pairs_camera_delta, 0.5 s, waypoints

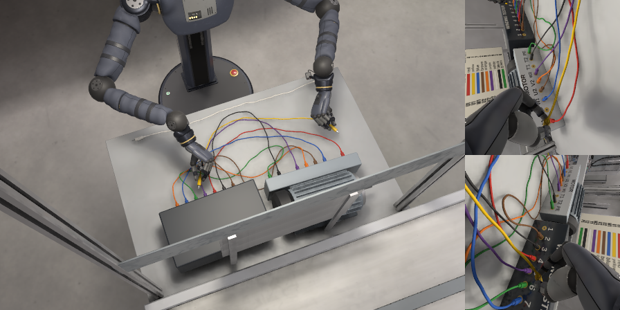R -114 80 1678, -14 95 29, 99 14 1, 1, tips 13 35 124, 16 57 126, 7 45 63, -10 43 56, -22 42 51. L 365 -110 1752, 60 70 38, 69 -70 19, 1, tips 13 -35 124, 16 -57 126, 6 -45 63, -10 -43 56, -22 -41 52. Base. Camera 1688, -2 -38 -93

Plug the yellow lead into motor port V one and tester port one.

R: position x=+103 y=-16 z=+19 rotation rx=+1.5 ry=-10.4 rz=-18.4 grip=-1 thumb thumb_x=+2 thumb_y=+10 thumb_z=-3 index index_x=+2 index_y=-10 index_z=-4 middle middle_x=+0 middle_y=+0 middle_z=-1 ring ring_x=+0 ring_y=+0 ring_z=+0 little little_x=+0 little_y=+0 little_z=+0 | L: position x=+6 y=+58 z=-20 rotation rx=+3.6 ry=+9.2 rz=+18.7 grip=-1 thumb thumb_x=+2 thumb_y=-12 thumb_z=-4 index index_x=+1 index_y=+11 index_z=-4 middle middle_x=+0 middle_y=+1 middle_z=+0 ring ring_x=+0 ring_y=+1 ring_z=+1 little little_x=+0 little_y=+0 little_z=+0 | base forward=+0 left=+0 turn_left=+0.0
